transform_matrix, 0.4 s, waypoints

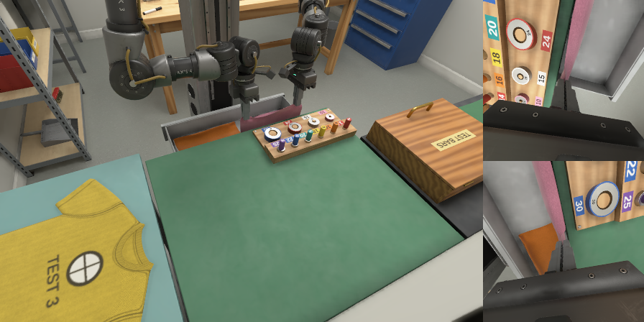R 177 -46 852, 17 -3 -99, 97 -17 17, 2. L 212 156 849, 11 -2 -99, -98 17 -12, 2. Base. Camera 714 -448 1406, -52 38 -76, 57 82 2
right matrix: 0.169 0.971 0.168 0.177 0.986 -0.167 -0.029 -0.046 0.000 0.171 -0.985 0.852; gripper: 0.002
left matrix: -0.167 -0.979 0.114 0.212 -0.986 0.166 -0.018 0.156 -0.001 -0.115 -0.993 0.849; gripper: 0.002
base: 0.000 0.000 0.000

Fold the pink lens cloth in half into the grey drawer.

right matrix: 0.169 0.971 0.168 0.175 0.986 -0.167 -0.029 -0.046 0.000 0.170 -0.985 0.842; gripper: 0.003
left matrix: -0.167 -0.979 0.117 0.210 -0.986 0.166 -0.016 0.156 -0.004 -0.118 -0.993 0.840; gripper: 0.003
base: 0.000 0.000 0.001
